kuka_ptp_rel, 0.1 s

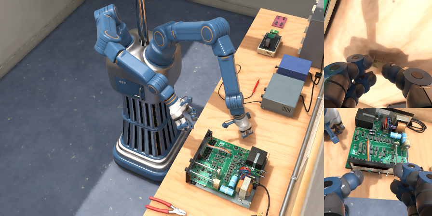R joints -34 81 42 59 129 -29 -110, 394 464 201, 9 73 -68, 99 4 17, 39, tips 0 -32 116, 15 30 117, -15 30 117. L joints 66 34 3 97 -53 28 26, 218 665 38, -9 29 -95, -71 -69 -14, 9, tips 0 16 114, 15 -17 116, -15 -13 115. Torso joints 226. Camera 1265 853 1447, -55 -33 -77, -46 89 -5

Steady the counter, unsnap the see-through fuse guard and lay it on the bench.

R: GRIP(39.5)
L: PTP_REL {A1 -0.61, A2 -2.04, A3 -0.17, A4 1.58, A5 0.10, A6 0.41, A7 0.28}
L: GRIP(37.2)
L: SET_thumb({thumb_x 0.0, thumb_y 3.7, thumb_z 0.3})
L: SET_index({index_x 0.3, index_y -3.1, index_z 0.2})
L: SET_middle({middle_x 0.0, middle_y -3.9, middle_z 0.0})
